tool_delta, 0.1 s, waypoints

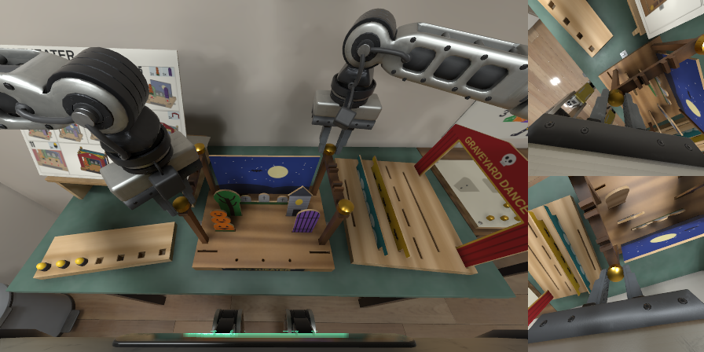R 150 308 322, 0 100 0, -99 0 14, 26. L -151 306 178, 0 100 0, 73 0 69, 26. Base. Head 0 52. Camera 529, 0 79 61, 100 0 0

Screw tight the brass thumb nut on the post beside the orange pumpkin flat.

R500500500500500605491 L500500500500500605491 B500500500 E498496
